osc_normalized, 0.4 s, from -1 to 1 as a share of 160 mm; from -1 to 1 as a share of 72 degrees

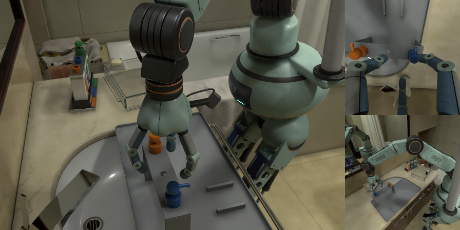R 464 416 988, 0 -1 -100, 51 86 -1, 71, tips 0 -44 147, 38 22 147, -38 22 146. Base. Camera 605 863 1413, -27 -78 -57, -94 33 -1

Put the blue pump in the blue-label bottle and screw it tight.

[-0.024, 0.166, -0.046, 0.001, 0.000, 0.023, 0.00, 0.000, 0.000, 0.000, 0.000, 0.000, 0.000, 0.000, 0.000, 0.000, 0.000, 0.000, 0.000]
